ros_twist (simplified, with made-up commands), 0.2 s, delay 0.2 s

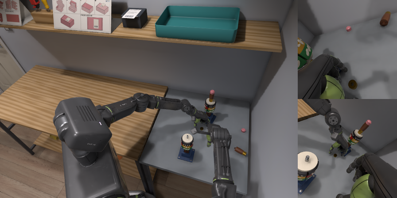R 563 36 988, -5 3 -100, 60 80 0, 35, tips 15 12 125, 15 81 125, 6 43 74, -10 40 66, -22 39 59. L 665 233 788, -3 -17 -99, -98 21 0, 44, tips 15 -6 125, 15 -87 125, 6 -43 74, -10 -40 66, -21 -39 59. Base. Camera 160 -393 1889, 18 67 -72, 92 -37 -11

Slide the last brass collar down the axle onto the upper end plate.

right_twist: {linear: {x: 0.000, y: 0.000, z: 0.000}, angular: {x: 0.00, y: 0.00, z: 0.00}}
right_gripper: {position: 0.035}
right_thumb: {thumb_x: 0.000, thumb_y: 0.000, thumb_z: 0.000}
right_index: {index_x: 0.000, index_y: 0.000, index_z: 0.000}
right_middle: {middle_x: 0.000, middle_y: 0.000, middle_z: 0.000}
right_ring: {ring_x: 0.000, ring_y: 0.000, ring_z: 0.000}
right_little: {little_x: 0.000, little_y: 0.000, little_z: 0.000}
left_twist: {linear: {x: 0.001, y: -0.005, z: -0.030}, angular: {x: 0.00, y: 0.00, z: 0.00}}
left_gripper: {position: 0.030}
left_thumb: {thumb_x: 0.002, thumb_y: -0.051, thumb_z: 0.000}
left_index: {index_x: 0.005, index_y: 0.063, index_z: 0.000}
left_middle: {middle_x: 0.000, middle_y: 0.000, middle_z: 0.000}
left_ring: {ring_x: 0.000, ring_y: 0.000, ring_z: 0.000}
left_little: {little_x: 0.000, little_y: 0.000, little_z: 0.000}
cmd_vel: {linear: {x: 0.000, y: 0.000}, angular: {z: 0.00}}
